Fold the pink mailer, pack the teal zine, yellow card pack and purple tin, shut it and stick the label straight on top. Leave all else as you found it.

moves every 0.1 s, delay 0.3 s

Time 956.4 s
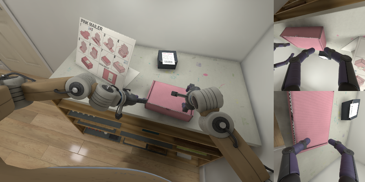C553 R558629341512579560526440575051t500466646i500533647e578600246 L503629337551572546418525551025t500521646i500480646e408577308 E516553

R529495514518494498500
R528495513518494499500
R529496513518494499500
R527496512517494500500
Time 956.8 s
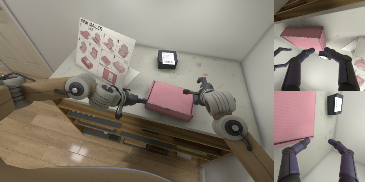C553 R571625349514563576518423561051t500466646i500534647e587600243 L503629337551572546418525551025t500521646i500480646e408577308 E516553

R527497512517494500500
R521497509514495500500
R511497503508497500500
hold
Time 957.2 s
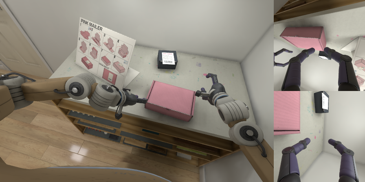C553 R583623356508542590512410541051t500466646i500534647e592600237 L503629338551572546418525551025t500521646i500480646e408578308 E516553

hold
hold
R500499499 B502501505
B508503518
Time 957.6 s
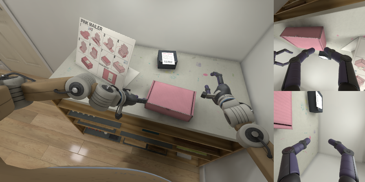C553 R587622358504533594511406532051t500466646i500534647e595600235 L503629338551572546418525551025t500521646i500480646e408578308 E516553

B517506535
B523509549
B528511560
B529512562
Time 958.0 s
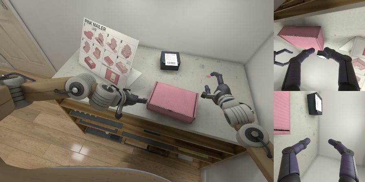C553 R587622358504533594511406532051t500466646i500534647e595600234 L503628338551572547418525551025t500521646i500480646e409578309 E516553

B526510556
B520508544
B513505527
hold
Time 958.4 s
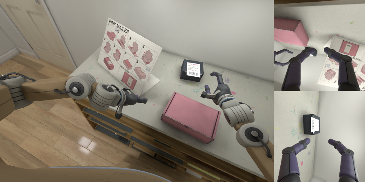C553 R587623357504533594511406532051t500466646i500534647e595599234 L503629337551572546418525551025t500521646i500480646e408577307 E516553

hold
hold
hold
hold
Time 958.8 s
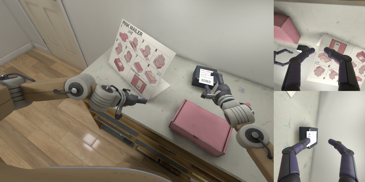C553 R587622357504533594511406532051t500466646i500534647e596600234 L503629337551572546418525551025t500521646i500480646e408577307 E516553

hold
hold
hold
R503513500t500505500i500495500
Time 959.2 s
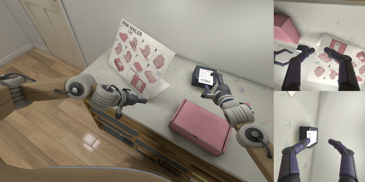C553 R587623358504533594511406532051t500466646i500534647e595600235 L503629338551572546418525551025t500521646i500480646e408578308 E516553

R506528501500501500500
R507533501t500505500i500495500
R507530500t500506499i500491498
R504519499t500501500i500499500
R501506499
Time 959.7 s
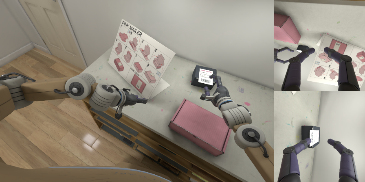C553 R589629358505533594511406532044t500469646i500531647e594600236 L503629338551572546418525551025t500521646i500480646e408578308 E516553

hold
hold
hold
hold
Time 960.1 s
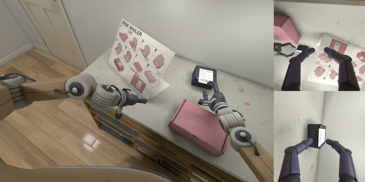C553 R591638359505533594511406532038t500472646i500527646e592600237 L503629338551572546418525551025t500521646i500480646e408578308 E516553

hold
R500498500
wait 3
R503506508t500505500i500495500
R506513517
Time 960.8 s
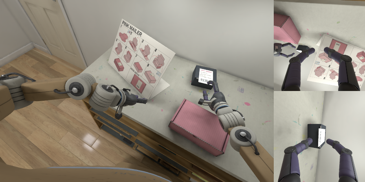C553 R591638359505533594511406532039t500472646i500528647e592600238 L503629338551572546418525551025t500521646i500480646e408578308 E516553

R507510521t500505500i500495500
R507504520t500505500i500495500
R507500519t500505500i500495500
R506499517t500505500i500495500
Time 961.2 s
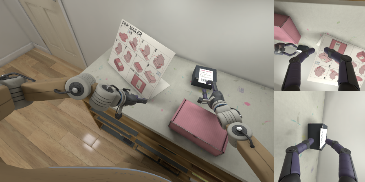C553 R592642364505533594511406532031t500476646i500524647e590599243 L503629338551572546418525551025t500521646i500480646e408578308 E516553

R504498510t500505500i500495500
Rt500505500i500495500
Rt500505500i500495500
Rt500505500i500495500
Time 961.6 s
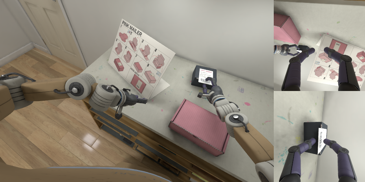C553 R595642372505533594511406532020t500482646i500519647e587593255 L503629337551572546418525551025t500521646i500480646e408578308 E516553

Rt500505500i500495500
Rt500505500i500495500
Rt500505500i500495500
Rt500505500i500495500
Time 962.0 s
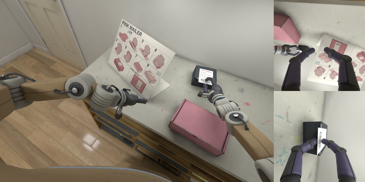C553 R595642372505533594511406532008t500489646i500513647e586592256 L503629337551572546418525551025t500521646i500480646e408578308 E516553

Rt500503500i500495500
Rt500503498i500495497
Rt500504497i500493496
Rt500506497i500492496
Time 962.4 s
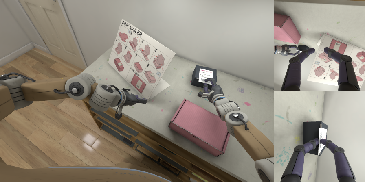C553 R595642372505533594511406532000t500493647i500509647e587592256 L503629337551572546418525551025t500521646i500480646e408578308 E516553

hold
hold
R499499497
hold
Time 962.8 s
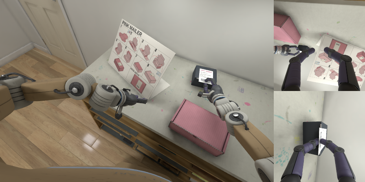C553 R595642373505533594511406532000t500494646i500508647e586592256 L503629337551572546418525551025t500521646i500480646e408578308 E516553

R499498497
hold
hold
hold
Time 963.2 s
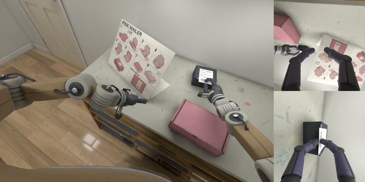C553 R595642372505533594511406532000t500494646i500509647e586592256 L503629337551572546418525551025t500521646i500480646e408578308 E516553

R499492497 L514493505495501497500t500496500i500504500
R499484497 L529486511489503494500
R500477498 L536483513486503493500t500498500i500501500
R502470499 L535483513486503494500t500494498i500509497
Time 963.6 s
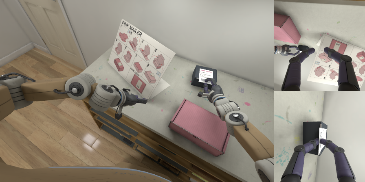C553 R595642372505533594511406532000t500495646i500509647e587592256 L503629337551573546418526551025t500521646i500480646e408578308 E516553

R500466498502500499500 L534484513486503494500t500500501i500501500
R495464495503500499500 L535483513486503493500t500495498i500508497
R482473484 L534483513486503493500t500502501i500497502
R468484474502500500500e498513476 L531485512488503494500t500501501i500498502
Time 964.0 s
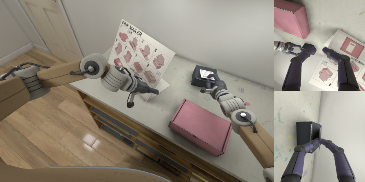C553 R595632372505533594511406532000t500495646i500508646e590594251 L518622343560574529424543548013t500515645i500486645e419574314 E516553

R460492469 L519490506493502496500
R456497467
R454499466501499500500 L499497500500500499500
R454499467
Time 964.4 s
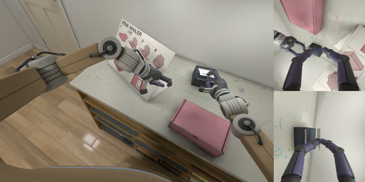C553 R584623363506530595511405530000t500495646i500508646e591599240 L533616348568572511430559541015t500516646i500485647e435568318 E516553

R454499467
R456499467 L499499499
R455499466
R455499466
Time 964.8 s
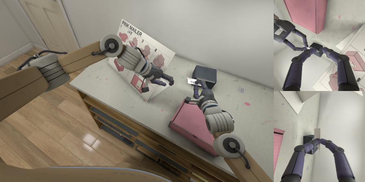C553 R565622349505530595511405530000t500495646i500508646e583605229 L533616349569572511431560541016t500517646i500484647e435568319 E516553

R456499467
R459499470500500499500e474503485
R474498481e484501492 L500499499
R490498493
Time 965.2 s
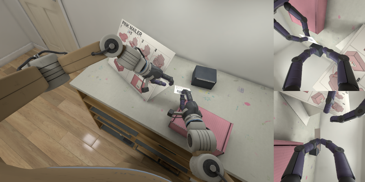C553 R549622337505530595511405529000t500495646i500508646e574608222 L533616349569572511431560541016t500517646i500484647e435568319 E516553

R499499499
hold
hold
hold
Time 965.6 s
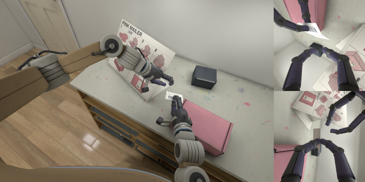C553 R540622330505530595510405530000t500495646i500508646e567609217 L533616349569572511431560541016t500517646i500484647e436568319 E516553

R500499499
L499498499
R500499500
hold
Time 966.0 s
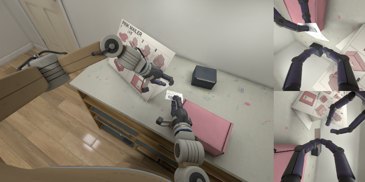C553 R540622330505530595510405530000t500495646i500508646e566609217 L533616349569572511431560541016t500517646i500484647e436568319 E516553

hold
hold
B500499496
B498497483
B495493466
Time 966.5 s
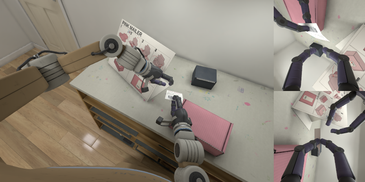C553 R540623331505530595510405530000t500495646i500508646e566609218 L533616349569572511431560541016t500517646i500484647e435568319 E516553

B493490450
B492488439
B492488436
B492488438
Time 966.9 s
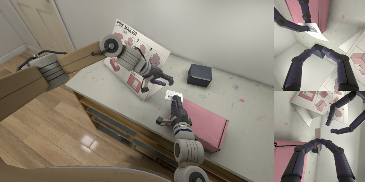C553 R540623330505530595510405530000t500495646i500508646e567609217 L533616349569572511431560541015t500517646i500484647e436568318 E516553

B493490446
B495492460
B497495478
hold
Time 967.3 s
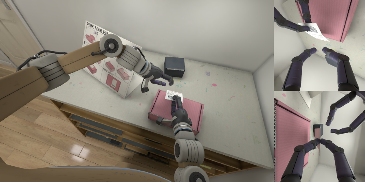C553 R540623331505530595510405530000t500495646i500508646e566609218 L533616349569572511431560541015t500517646i500484647e435568319 E516553

hold
R498500499 B500500500
R497507495
R495515492500501500500
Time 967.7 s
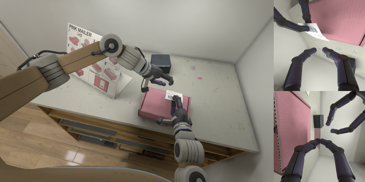C553 R539623331505530595510405530000t500495646i500508646e566609218 L533616349568572511431559541015t500517646i500484647e435568319 E516553

R496517493
R498515496497501501500 L501500498
R499513497492500503500 L508509497
R499511497487500505500 L516519496
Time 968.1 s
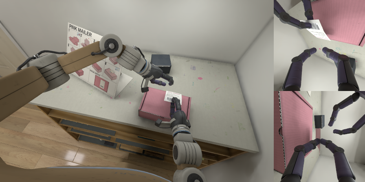C553 R539626329505530595510405530000t500495646i500508646e565609216 L533616349569572511431560541015t500517646i500484647e435568319 E516553

R500509496484500505500 L521524494500501500500
R500508497483500506500 L521525494
R500507498483500506500 L519523494
R500506499483500506500 L518523494
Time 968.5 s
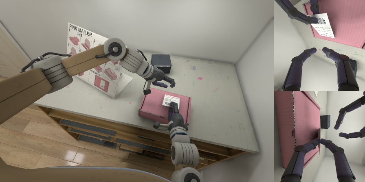C553 R538633328505540591514409539000t500495646i500508646e564609217 L536620348569572511431560541015t500517646i500484647e439569318 E516553

R500505500483500506500 L513522495
R500504501484500505500 L507520496
R500502500489500503500 L502514498
L500510499
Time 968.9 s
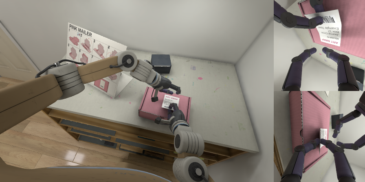C553 R538637327500561579521423560000t500495646i500508646e561608221 L545631346569572510431560541015t500517646i500484647e448573314 E516553

L499508498
L499508498
L499510498
L500511497t500506502
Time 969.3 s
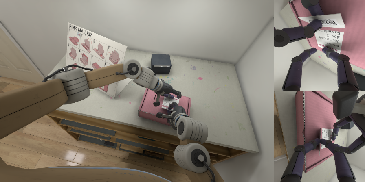C553 R538639327497573568525434571000t500495646i500508646e560607226 L547638346569572510431560541015t500516646i500484647e452575312 E516553

L500509497t500510504
L500507496t500514506
Lt500517507
Lt500519507
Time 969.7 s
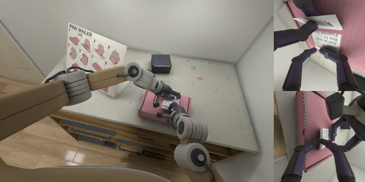C553 R538639327497573568525434571000t500495646i500508647e560607226 L547641347569571511432560542006t500507642i500484647e453575311 E516553

R500498500t500503499i500494498 Lt500521508
Rt500501500i500498500 Lt500523508
Rt500499500i500501500 Lt500525508
R500498501t500497500i500503500 Lt500526508
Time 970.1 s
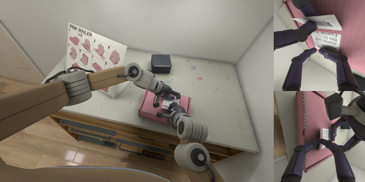C553 R538639328497573568525434571000t500495646i500508647e560607227 L547641347569571511432560542006t500507642i500484647e453575312 E516553

Rt500495500i500505500 L500509497t500527508
R500497500t500489500i500508500 Lt500529508
Rt500488500i500505500 Lt500530508
R500496497t500491500 Lt500532507
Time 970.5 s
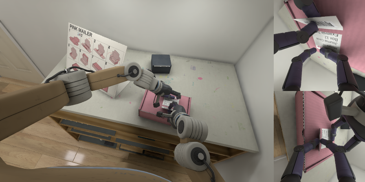C553 R538639328497573568525434571000t500493646i500510647e560607227 L547640347569571511432560542008t500509643i500484647e453575312 E516553

R499495494t500495499i500501500 Lt500533507
R497496490t500498499 Lt500534507
R496496486t500500499 Lt500534507
R495495484t500501499 Lt500535507
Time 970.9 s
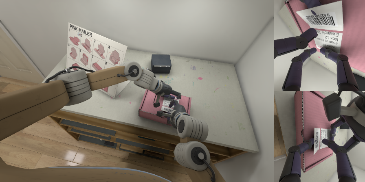C553 R538638328497573568525434571018t500480647i500515647e560607228 L547640347569571511432560542009t500510643i500484647e453575312 E516553

R495495484t500502499 Lt500535507
R494494484t500503499 Lt500535507
R495494485t500503499
R498497493t500502500 Lt500535506
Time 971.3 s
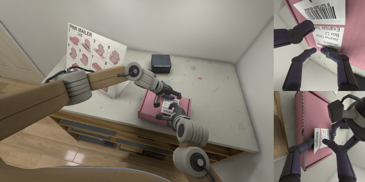C553 R537637325497573569524434571019t500479647i500516647e561608226 L547640346569571510432560542011t500512644i500484647e453575312 E516553

hold
hold
hold
hold
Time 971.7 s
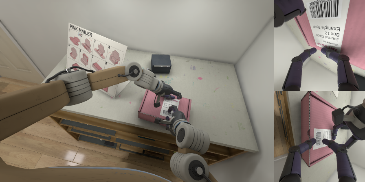C553 R535636321497573568525434571016t500483646i500516647e562608226 L548640347570571511432560542012t500513644i500484647e454575312 E516553

hold
R501500500
R501500501
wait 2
R501499500
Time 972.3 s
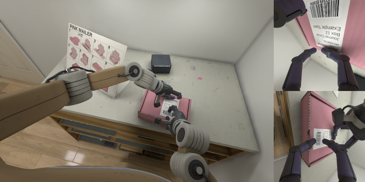C553 R535636321497573568525434571016t500483646i500516647e562608226 L548640347570571511432560542012t500513644i500484647e454575312 E516553

Lt500535507
R511499500 L496510499
R528499502 L496506499
R541498503 L496505500t500534506
R545497503
R536501501
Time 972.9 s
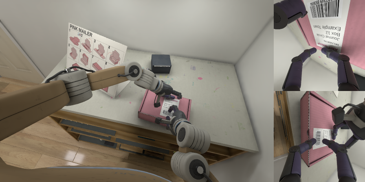C553 R537636321497573568525434571016t500483646i500516647e563608225 L548639347570571511432560542013t500514645i500484647e453575312 E516553

R517506500 Lt500530504
R503509500 L495508501
R499510500 Lt500529504
R499509500 Lt500528505
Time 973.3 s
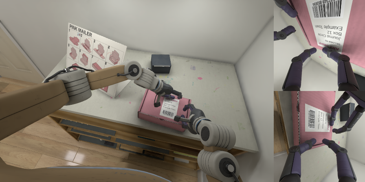C553 R554636322497573568525435572016t500483646i500516647e564609218 L548639346570571510432561542015t500517646i500484647e452575313 E516553

R499510500t500499501 Lt500527505
R499510500t500496502 L493508496
Rt500492504 L490507488t500526505
R500505501t500488506 L487508479t500524504
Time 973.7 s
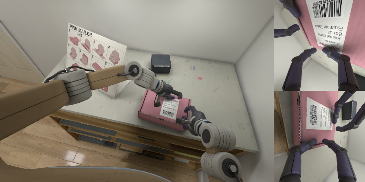C553 R555640322497573568525434571012t500487644i500516647e562609216 L548639346570571510433561542016t500517645i500484647e453575313 E516553

Rt500486506 L486508473t500522503
Rt500483507 L488510468t500519503
Rt500482507 L489511466t500515503
Rt500480507 L490512465497502502500t500512503
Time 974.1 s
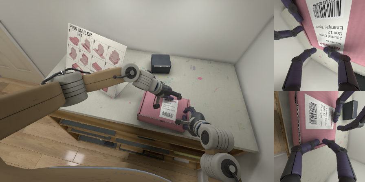C553 R555641322497573568525434571006t500493642i500516647e562609215 L546638342570570513432560542021t500522647i500484647e445579311 E516553

Rt500478507 L491513465t500510502
Rt500477508 L492514464t500508502
Rt500475508 L492514463t500506502
Rt500474508 L494513468t500505503
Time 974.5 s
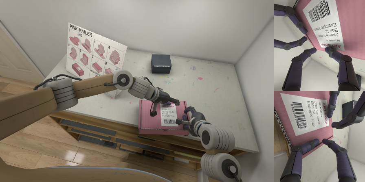C553 R555641322497573568525434571007t500492643i500516647e562609215 L542637335570570514432559543023t500524647i500484647e440582310 E516553

Rt500473507 Lt500505503
Rt500473507 L501512484t500504502
Rt500472507 Lt500504502
Rt500471507 Lt500503502
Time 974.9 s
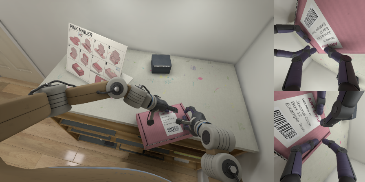C553 R555640322497573568525434571009t500490644i500516647e562609216 L539638326569571514431558543020t500521647i500484647e435586308 E516553

R501510504 L503511493t500503502
R503509510t500470507 L505511504497502500500t500502502
R505510515t500471506 L507511514498501499500t500503502
R506510516t500471506 L506507524500500499500t500506502
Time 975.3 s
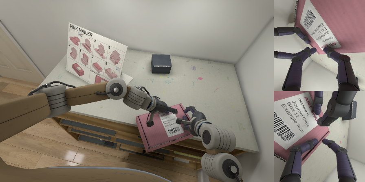C553 R556640322497573569524434571011t500488644i500516647e563609216 L538638326569572513431558543017t500518647i500484647e436586308 E516553

R504510514 L506505524
R504510513 L506504522501499500500t500511504
R504509512 L507504518502499500500t500513504
R503509511 L507504516t500514505
